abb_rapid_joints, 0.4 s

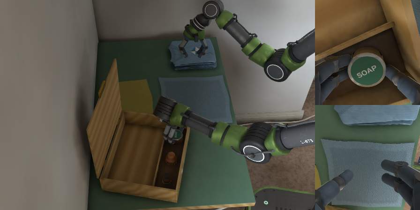R joints 26 22 96 28 -88 140, 593 -415 171, 0 0 -100, -94 -35 0, 41, tips 0 -30 146, 12 29 147, -12 29 147. L joints -21 35 54 40 -94 82, 606 -54 54, 2 -1 -100, -49 -87 0, 47, tips 0 33 145, 12 -31 147, -12 -32 147. Torso joints 620. Base. Camera 469 928 1349, 14 -65 -75, -98 -19 -1
T_ROB_R: MoveAbsJ [26.2,21.7,96.5,28.0,-88.0,140.3], vmax, fine, tool0;
T_ROB_R: g_MoveTo 41.2;
T_ROB_R: Set_thumb [0.0,-29.7,145.8];
T_ROB_R: Set_index [11.5,28.6,146.7];
T_ROB_R: Set_middle [-11.5,28.6,146.7];
T_ROB_L: MoveAbsJ [-20.7,35.4,54.3,39.8,-93.9,82.1], vmax, fine, tool0;
T_ROB_L: g_MoveTo 47.5;
T_ROB_L: Set_thumb [0.0,32.8,145.3];
T_ROB_L: Set_index [11.5,-31.5,146.6];
T_ROB_L: Set_middle [-11.5,-32.1,146.8];
Set_torso [619.8];
Set_base [0.0,0.0,0.0];

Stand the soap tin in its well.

T_ROB_R: g_MoveTo 63.6;
T_ROB_R: Set_thumb [0.0,-40.7,145.8];
T_ROB_R: Set_index [11.5,39.9,146.7];
T_ROB_R: Set_middle [-11.5,39.9,146.7];
T_ROB_L: MoveAbsJ [-20.7,35.6,54.3,39.7,-94.5,81.8], vmax, fine, tool0;
T_ROB_L: g_MoveTo 52.4;
T_ROB_L: Set_thumb [0.0,36.1,145.5];
T_ROB_L: Set_index [11.5,-34.5,146.8];
T_ROB_L: Set_middle [-11.5,-35.1,146.9];
